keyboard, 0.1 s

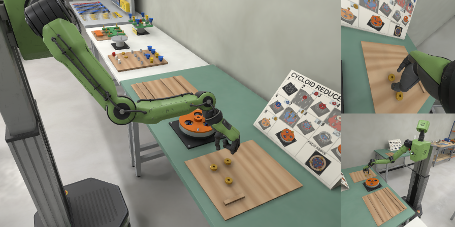R 225 658 727, -2 100 -4, 93 0 -38, 24, tips 15 20 124, 15 74 125, 6 43 75, -10 40 66. Base. Camera 1570, 1 56 83, 100 -2 0

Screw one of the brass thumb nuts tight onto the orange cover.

> d3 f6 s5 e1
